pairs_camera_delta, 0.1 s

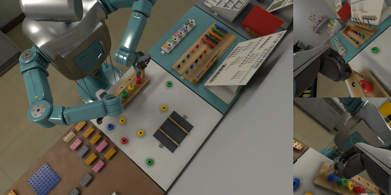R -208 22 917, 0 30 95, -62 -75 23, 32, tips 15 23 125, 21 70 126, 4 71 125. L -18 -180 983, -1 30 95, -66 71 -23, 32, tips 15 -23 125, 21 -71 125, 5 -70 125. Base. Camera 1882, 1 -31 -95

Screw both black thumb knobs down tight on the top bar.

R: position x=+0 y=+0 z=+0 rotation rx=-0.3 ry=+0.0 rz=+0.2 grip=-5 thumb thumb_x=+0 thumb_y=+4 thumb_z=+0 index index_x=+0 index_y=-4 index_z=+0 middle middle_x=+0 middle_y=-3 middle_z=+0 | L: position x=+0 y=+0 z=+0 rotation rx=+0.0 ry=-0.1 rz=-0.1 grip=-4 thumb thumb_x=+0 thumb_y=-4 thumb_z=+0 index index_x=+0 index_y=+3 index_z=+0 middle middle_x=+0 middle_y=+2 middle_z=+0
